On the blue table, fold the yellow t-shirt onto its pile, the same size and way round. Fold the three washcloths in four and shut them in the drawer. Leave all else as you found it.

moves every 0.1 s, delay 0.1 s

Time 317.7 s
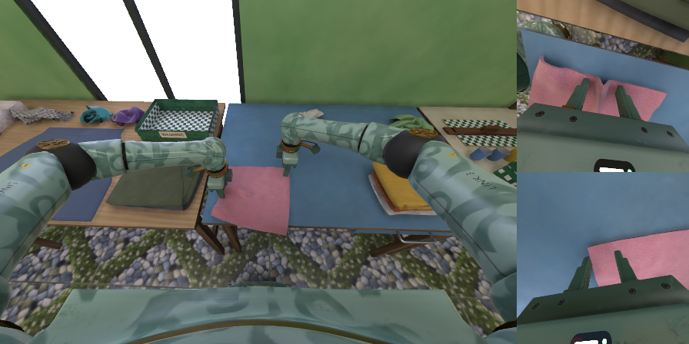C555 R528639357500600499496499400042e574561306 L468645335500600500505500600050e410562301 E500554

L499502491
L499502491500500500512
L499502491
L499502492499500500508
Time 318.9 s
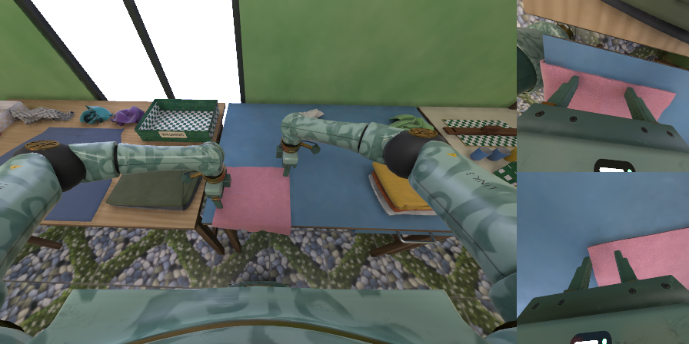C555 R528639356500600499496499400042e574561306 L467643329500600500505500600084e407562300 E500554

L499480524500500500475
L499485532
L500492537
L500500538
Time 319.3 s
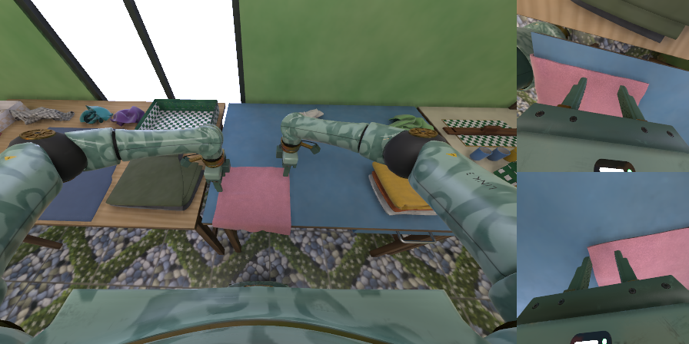C555 R528639357500600499496499400042e574561306 L467636341500600500505500600057e409558302 E500554

L500506536500500500485
L500507527
L500506516
L500503507
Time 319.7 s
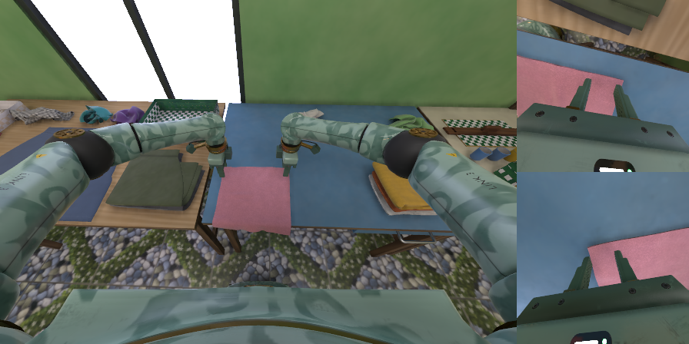C555 R528639356500600499496499400042e574561306 L467638354500600498505502600042e419560305 E500554

hold
L500500500
hold
R500500500 L500501500
R501504498 L500505500
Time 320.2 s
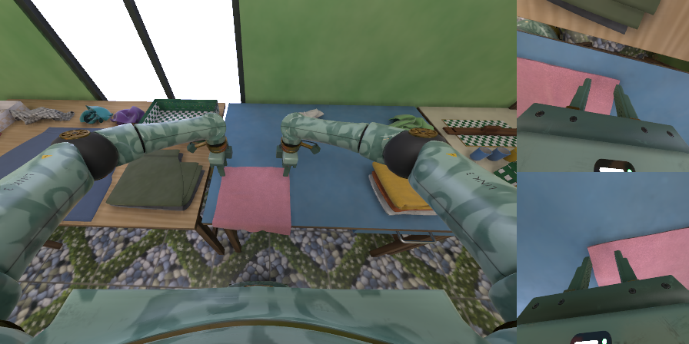C555 R528639356500600499496499400042e574561306 L467639355500600499505501600042e420560305 E500554

R502509497501500500500 L500510501
R503512496 L501512501
R503511496501500500500 L501511501
R501506498 L500507501
